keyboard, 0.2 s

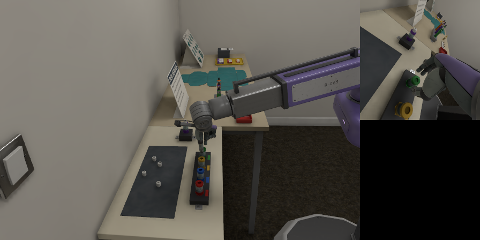R 55 598 926, 0 100 0, 22 0 98, 39, tips 14 21 122, 24 75 122, 6 75 123, -8 30 70, -17 31 63. Base. Camera 671, -3 46 89, 100 6 0

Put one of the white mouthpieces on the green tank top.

> r9 s1 ring 0 0 4 little 0 0 4
